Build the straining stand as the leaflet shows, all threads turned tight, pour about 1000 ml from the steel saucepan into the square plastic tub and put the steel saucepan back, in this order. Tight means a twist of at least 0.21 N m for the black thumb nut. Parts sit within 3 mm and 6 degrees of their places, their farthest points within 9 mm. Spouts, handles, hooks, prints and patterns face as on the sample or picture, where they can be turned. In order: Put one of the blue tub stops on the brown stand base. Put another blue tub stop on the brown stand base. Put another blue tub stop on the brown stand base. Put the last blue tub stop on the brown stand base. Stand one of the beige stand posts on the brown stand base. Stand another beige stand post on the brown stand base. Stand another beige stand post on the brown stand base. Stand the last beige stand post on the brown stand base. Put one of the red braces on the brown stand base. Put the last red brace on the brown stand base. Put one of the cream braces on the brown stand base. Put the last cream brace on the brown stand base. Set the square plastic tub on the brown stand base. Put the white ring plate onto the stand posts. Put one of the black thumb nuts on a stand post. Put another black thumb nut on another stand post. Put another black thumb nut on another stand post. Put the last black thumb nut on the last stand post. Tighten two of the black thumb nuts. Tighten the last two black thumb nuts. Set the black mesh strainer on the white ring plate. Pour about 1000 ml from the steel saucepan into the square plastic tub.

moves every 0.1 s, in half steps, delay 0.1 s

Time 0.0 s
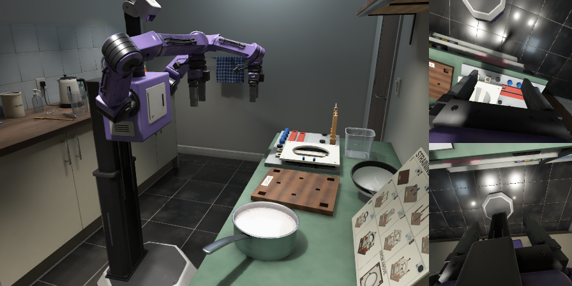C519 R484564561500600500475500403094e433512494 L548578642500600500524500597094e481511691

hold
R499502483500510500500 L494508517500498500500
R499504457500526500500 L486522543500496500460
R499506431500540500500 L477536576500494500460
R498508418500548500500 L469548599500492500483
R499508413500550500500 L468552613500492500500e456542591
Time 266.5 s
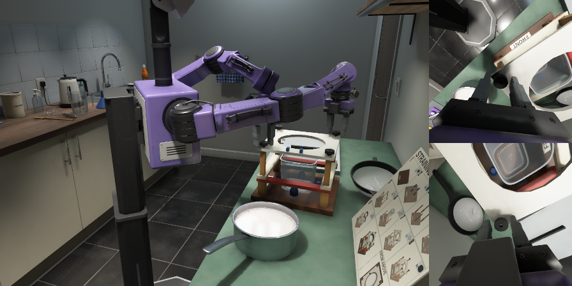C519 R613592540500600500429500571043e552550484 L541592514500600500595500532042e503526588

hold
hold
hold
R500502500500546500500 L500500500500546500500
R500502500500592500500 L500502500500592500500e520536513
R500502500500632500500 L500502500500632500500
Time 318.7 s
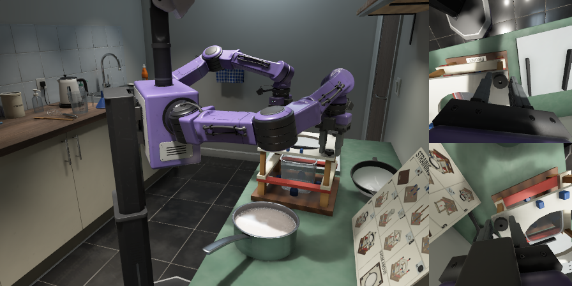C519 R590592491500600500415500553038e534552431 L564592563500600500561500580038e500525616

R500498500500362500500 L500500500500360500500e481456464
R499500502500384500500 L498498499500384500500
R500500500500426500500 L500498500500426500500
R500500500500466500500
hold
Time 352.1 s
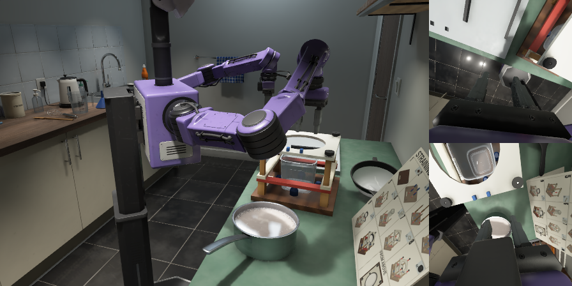C519 R569571484500600500587500452043e525553422 L557581594501600499483500401050e492546644

L486498570500452500500
L486498570500452500500
L487498568500452500500
L487498568500452500500
L487498568500450500500e464498527
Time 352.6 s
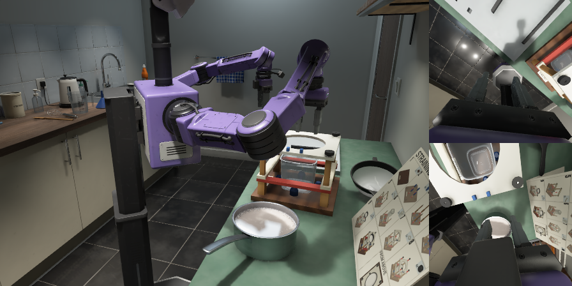C519 R569571484500600500587500452043e525553422 L554580610501600499521499402050e484545651

L486498570499450502500
L486496570499452502500
L486498570499452502500
L484498568500452500500
L484498568500450500500
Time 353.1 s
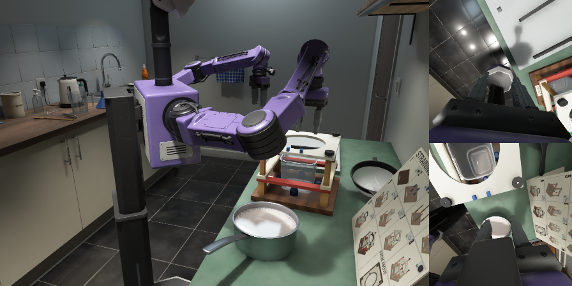C519 R569571484500600500587500452043e525553422 L551580624501600498553498415050e476544656

L484498568500452500500
L486498570500452500500e469502515
L486498570500452500500e471506515
L487498568499452502500
L486498567497450501500
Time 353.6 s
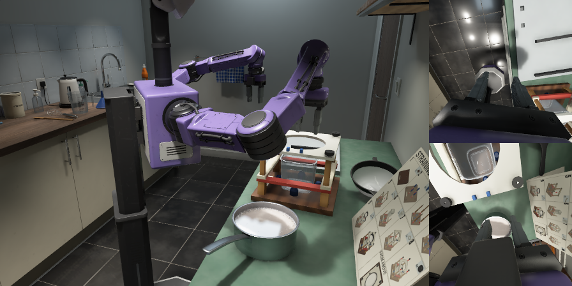C519 R569571484500600500587500452043e525553422 L549580637502600499577498436050e469544660

L484498568497450501500
L484498568500452500500
L486496570500452500500
L487498568500452500500
L487498568499450502500
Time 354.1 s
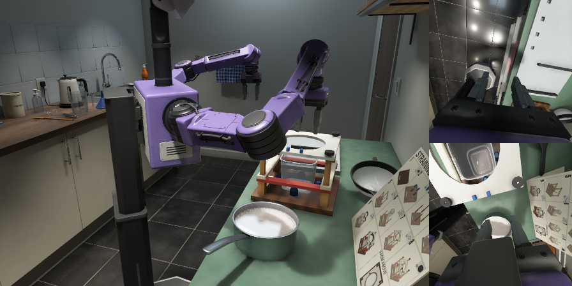C519 R569571484500600500587500452043e525553422 L546579651502600498594498466050e463544662

L487498568499452502500
L484498568499452502500
L486496567500452500500
L488498556500460500500e488504504
Le496506502
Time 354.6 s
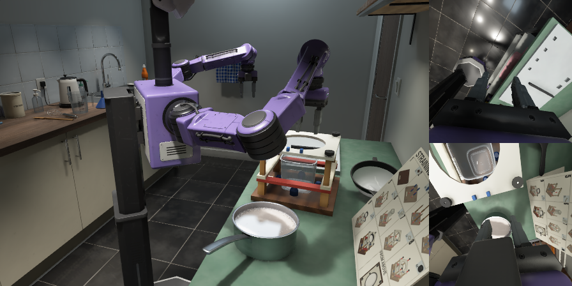C519 R569571484500600500587500452043e525553422 L542579666502600498600498504050e460543663

hold
hold
hold
hold
hold
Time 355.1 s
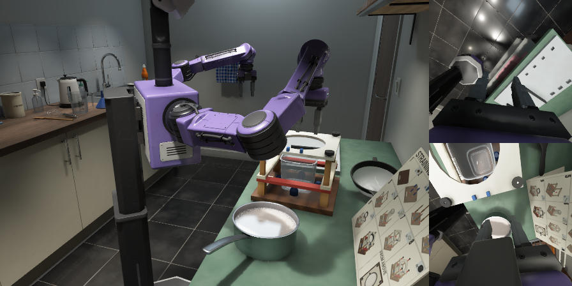C519 R569571484500600500587500452043e525553422 L542579669502600498599498511050e459543663

B500500496
B500500489
L500500500 B500500479
B500500470
R499500497 L502498497 B500500462
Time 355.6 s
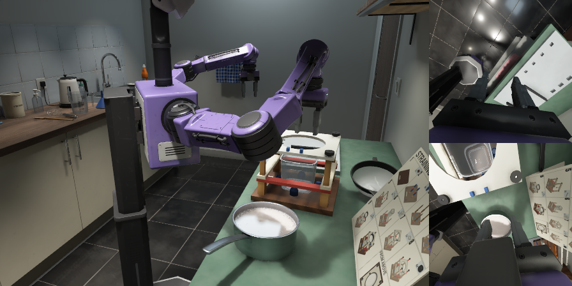C519 R567571480500600500586500448043e522553420 L547579665502600498600498507050e463544663

R499500497 B500500454
B500500447
R499500497 L501500498 B500500440
B500500434
B500500428
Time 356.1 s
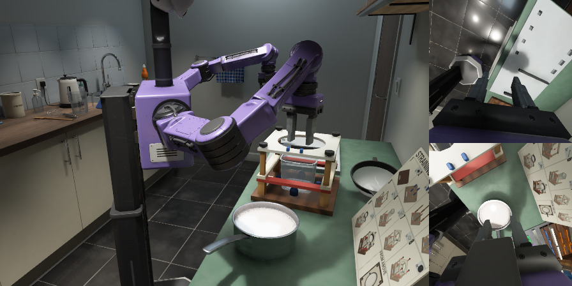C519 R556571459500600500575500434043e503553409 L569579645502600497599498489050e484543658

B500500423
R498500499 L499500497 B500500419
B500500415
B500500412
B500500410
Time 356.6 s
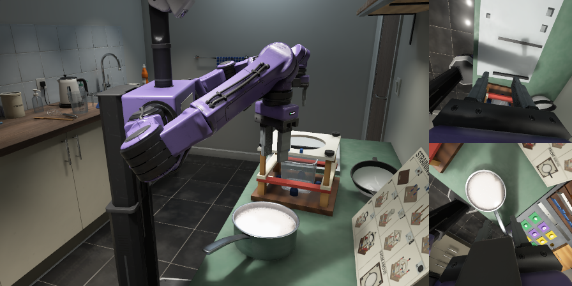C519 R532571431500600500555500416043e468553397 L595579606501600497593498463050e516543643

R498500499 B500500409
L500498500 B500500409
B500500410
B500500411
B500500413
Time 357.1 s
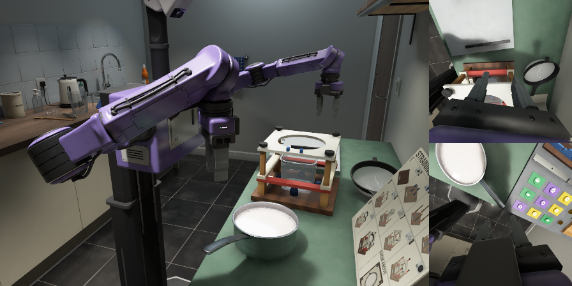C519 R496571408500600500526500403043e425553396 L611579556500600497577498436050e547543615

B500500417
B500500421
B500500426
B500500431
L499500502 B500500438
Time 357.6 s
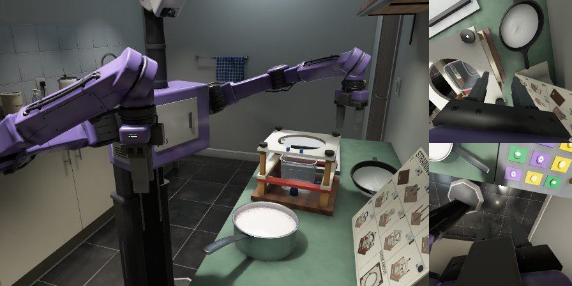C519 R460571399500600500499500400043e388553407 L611579509499600497556498417050e566543582

B500500445
L501500503 B500500452
R502500501 B500500459
R503500502 L502500504 B500500467
B500500476
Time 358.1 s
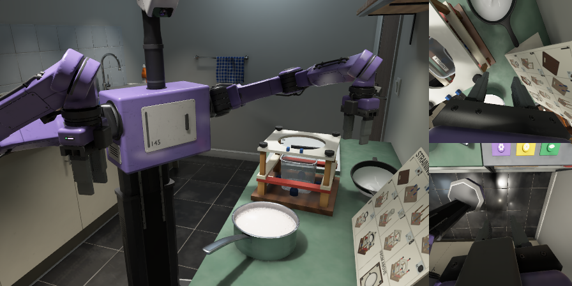C519 R437571398500600500481500402043e366553420 L604579480499600497541498409050e573543559

B500500485
R504498500 L502500504
hold
L501500503
hold
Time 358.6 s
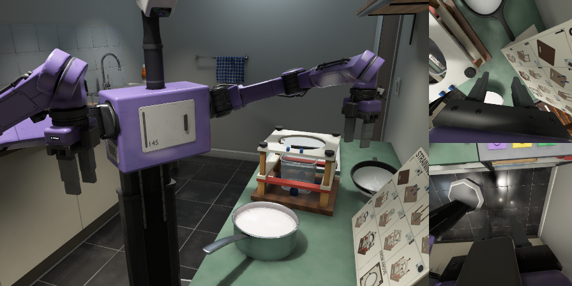C519 R432571398500600500477500403043e361553423 L603579475499600497538498407050e575543553

hold
hold
L515522510500488500500
L532546521500476500500
L549572531501464503500
L557580534501458503500
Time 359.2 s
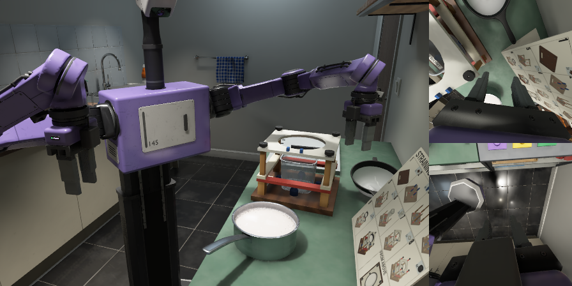C519 R432571398500600500478500403043e361553423 L605583477499600497544498410050e575544554

L558584535501456503500
L558584532500456500500
L557584530500456500500
L556584527500456500500
L556586524501456503500e503528495
